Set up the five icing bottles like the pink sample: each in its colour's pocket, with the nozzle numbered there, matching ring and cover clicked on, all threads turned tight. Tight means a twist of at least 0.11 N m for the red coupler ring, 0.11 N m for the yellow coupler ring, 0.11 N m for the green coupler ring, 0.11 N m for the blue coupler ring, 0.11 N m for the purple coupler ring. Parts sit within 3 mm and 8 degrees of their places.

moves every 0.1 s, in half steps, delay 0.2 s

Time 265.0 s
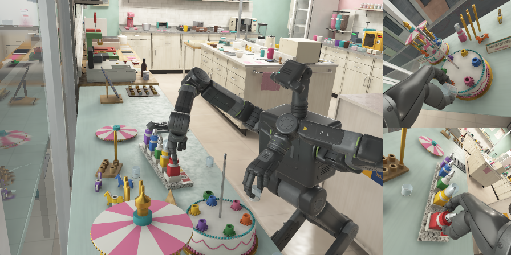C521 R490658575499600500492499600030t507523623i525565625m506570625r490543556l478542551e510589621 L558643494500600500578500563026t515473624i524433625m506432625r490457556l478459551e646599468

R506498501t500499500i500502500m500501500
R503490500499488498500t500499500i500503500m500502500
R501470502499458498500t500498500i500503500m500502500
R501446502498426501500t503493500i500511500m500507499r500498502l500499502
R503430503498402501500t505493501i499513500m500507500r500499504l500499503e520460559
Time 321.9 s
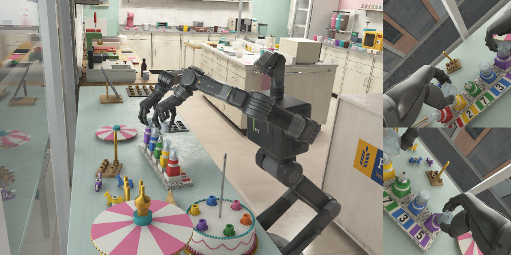C521 R459648653500600500421500439025t514526624i525565625m507567625r490543556l478542551e510608740 L480633605500600500598500520027t514474624i524432625m506431626r490457556l478459551e568595562

R502516499t503522494i498490498m499490497 Lt502481495i499509497m500510496r500500501
R504516499t501507498i499497499m500497499 Lt502480494
Rt500499500i500501500m500501500
R503502500t500499500 Lr500500499
R502496499
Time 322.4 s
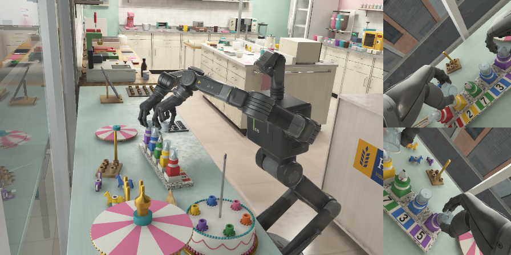C521 R458650653500600500421500439027t514525624i525566625m507568625r490543556l478542551e510609740 L480633605500600500598500520026t515474624i524433625m507432625r490457556l478459551e568595562

R502474499t500500499i500501500m500501500
R503444500t500497500i500505500m500505500 L500500503
R498414507t501490500i500511500m500511500r500498503l501498502e506470492 L491504520
R496398517t501485500i499515500m500515500r500497504l500499503e511464494 L481510539
R489390530t501484500i499517500m500517500r500498506l500498505e513464497 L477520545
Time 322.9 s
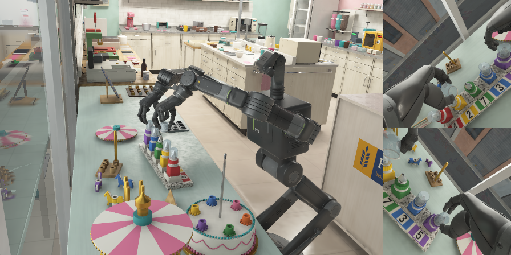C521 R458644653500600500421500439034t514522624i525570625m507572625r490543556l478542551e510608739 L479634605500600500598500520026t515473624i524433625m507432625r490457556l478459551e567595562

R483398540t500486500i499516500m500515500e512468495 L482526535
R485426536t500491500i500510500m499508500l500500502e509478498 L491518518
R491458523r500500502l501500502e504490499 L499506506
R498482510r500500502 Lt503480494m499510496
Rr500500502
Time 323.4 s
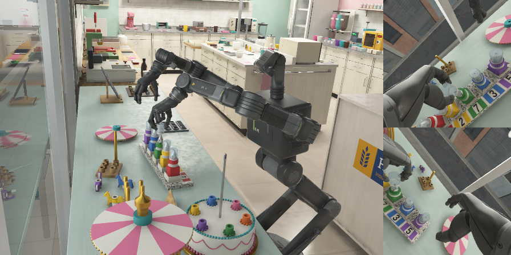C521 R455622661500600500421500439077t515501624i524593625m506593625r490540563l478540557e513600739 L475639613500600500598500520026t515473624i524433625m507432625r490457556l478459551e562597569

Rr500500502l500500502
hold
hold
L504500502
L504504505
L504510505
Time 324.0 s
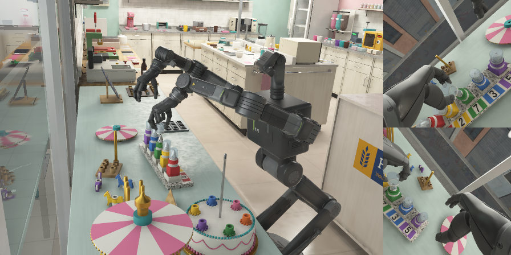C521 R454621662500600500421500439078t515500624i524593625m506593625r490540566l478540560e513599739 L475638613500600500598500520026t516473624i524433625m506432625r490457556l478459551e562597569

L501516502
L502528499
L503536497
R504498499 L504536499
L504526499
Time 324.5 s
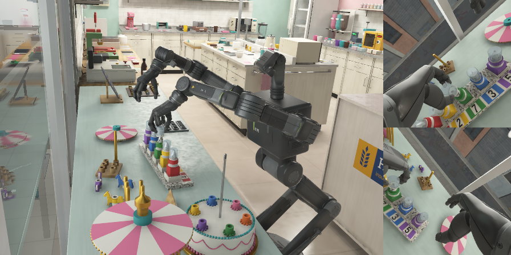C521 R454621662500600500421500439078t515500624i524593625m506593625r490540566l478540560e513599739 L475643614500600500598500520026t516473624i524433625m506432625r490457556l478459551e561599569

L503520500
L504518499
L503518497
L503518497
L503520500t502479494i498509498m500510497
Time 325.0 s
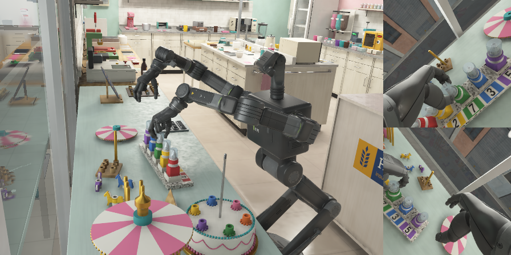C521 R454621662500600500421500439078t515500624i524593625m506593625r490540566l478540560e513600739 L475650614500600500598500520026t515473624i524433625m506432625r490457556l478459551e561602567

L502526499t502476492i498511497m500511496
L502532499t502473491i498512497m500513496
L502536499t503472490
hold
hold
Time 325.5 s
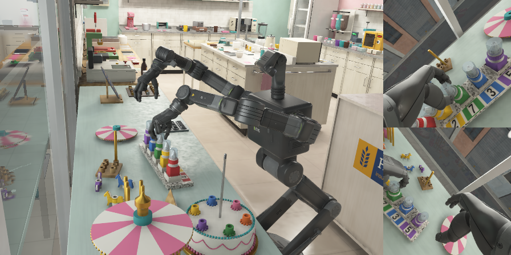C521 R455621662500600500421500439078t515500624i524593625m506593625r490540566l478540560e513600739 L475651614498600500598502520025t515473624i524433624m506433624r490457556l478459551e560603567

L502520499e500498503
L503508497e501496502
L503498497e499492506
L503490497e498498504
L503484500e499494506
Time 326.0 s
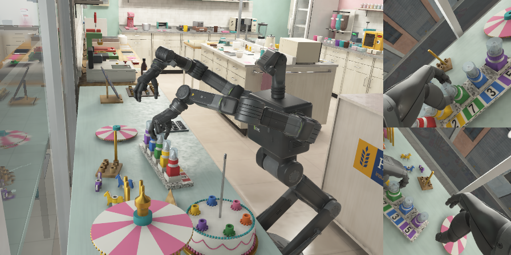C521 R454621662500600500421500439078t515500624i524593625m506593625r490540566l478540560e513599739 L475651614499600500598501520025t515473624i524433625m506432625r490457556l478459551e560602567

R504494499 L506480501
L506480501t501480494i499509498m499510496
Lt501481495
hold
Lt501479493
